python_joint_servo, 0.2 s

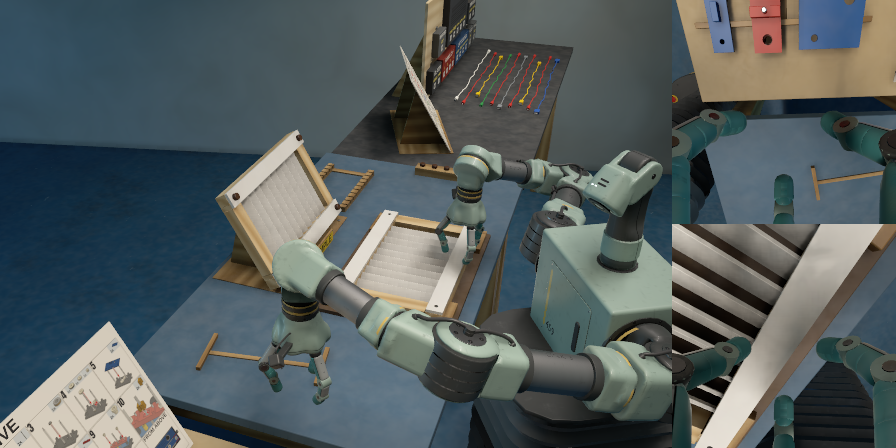R joints 104 128 -85 138 -134 134 -9, 123 -507 908, 4 0 -100, -87 50 -3, 61, tips 0 -39 147, 33 19 147, -33 19 147. L joints 108 8 -92 59 -118 123 6, 586 42 1031, 0 0 -100, 100 -4 0, 68, tips 0 42 147, 37 -21 146, -36 -21 146. Torso joints 280. Base. Camera 681 992 1886, -14 -86 -50, -99 16 0
right.servo_j([1.822, 2.229, -1.477, 2.404, -2.332, 2.333, -0.160])
right.gripper.move(0.061)
right.move_thumb(0.000, -0.039, 0.147)
right.move_index(0.033, 0.019, 0.147)
right.move_middle(-0.033, 0.019, 0.147)
left.servo_j([1.882, 0.144, -1.608, 1.023, -2.057, 2.148, 0.112])
left.gripper.move(0.068)
left.move_thumb(0.000, 0.042, 0.147)
left.move_index(0.037, -0.021, 0.146)
left.move_middle(-0.036, -0.021, 0.146)
torso.move(0.280)
base.move(0.000, 0.000, 0.000)

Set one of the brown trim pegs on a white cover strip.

right.servo_j([1.799, 2.214, -1.424, 2.395, -2.311, 2.359, -0.168])
right.move_middle(-0.034, 0.019, 0.146)
left.move_thumb(0.000, 0.041, 0.147)
